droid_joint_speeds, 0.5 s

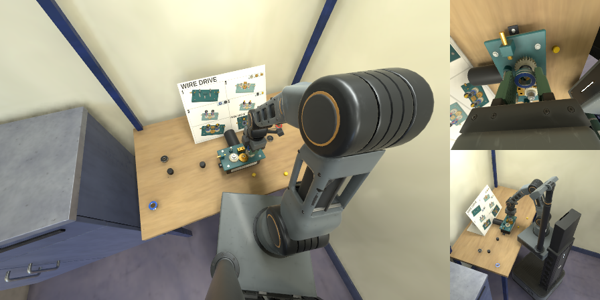R joints -15 12 133 1 34 81, 373 87 123, 1 1 -100, -91 -41 -1, 36. Torso joints 554. Base. Head 5 60. Camera 7 172 716, 50 4 -86, 8 -100 0

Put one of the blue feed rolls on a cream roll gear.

[0.00, 0.07, 0.00, 0.00, -0.07, 0.00, 0.73, 0.000, 0.000, 0.000, 0.000, 0.00, 0.00]
